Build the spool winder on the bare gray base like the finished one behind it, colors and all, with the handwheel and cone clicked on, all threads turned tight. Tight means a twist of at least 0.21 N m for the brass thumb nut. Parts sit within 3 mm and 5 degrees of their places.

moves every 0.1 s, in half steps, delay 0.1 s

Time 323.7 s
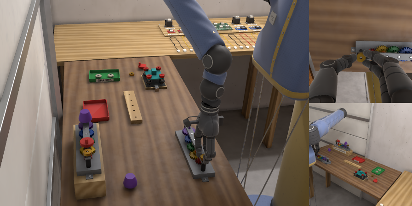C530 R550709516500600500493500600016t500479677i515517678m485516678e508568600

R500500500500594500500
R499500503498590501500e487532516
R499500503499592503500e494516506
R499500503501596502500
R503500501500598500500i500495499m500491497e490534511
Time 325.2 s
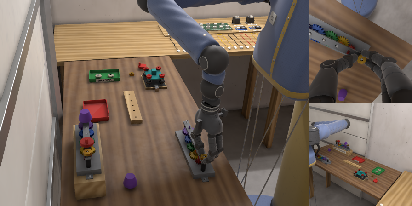C530 R550709517500600500550500413014t500481676i515512677m485522679e501596609

R498500497500516500500i500501500m500483494
hold
Rm500485495
Rt500505499m500490497
R496498498t500501499i500501500m500497499e498486501
R496498498498496501500t500499500m500501500e498470497
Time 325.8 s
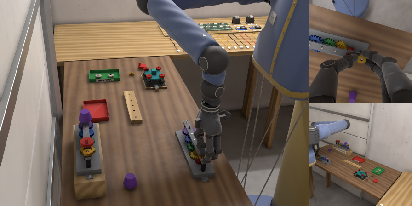C530 R550709517500600500538500407013t500481676i515512677m485522679e501598609

R496498498498492501500t500497500i500503500m500502500e502466499
R495498496500480500500t500496500i500504500m500503500e502468496
R495498496500446500500t500495500i500508500m500504499
R497498495500416500500t500494501i500511501m500502499
R498500497500404500500t500497501i500511501m500499499e508462490
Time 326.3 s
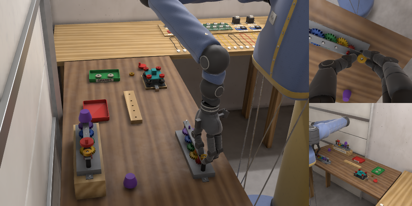C530 R550709517500600500556500417021t500478675i515516677m485526679e502590607

R499496496500400500500i500509501
R501496497500402500500i500502501m500497500
R502496499500404500500i500499500
R502498499500410500500m500499500e507468493
R503498498500414500500e506480494
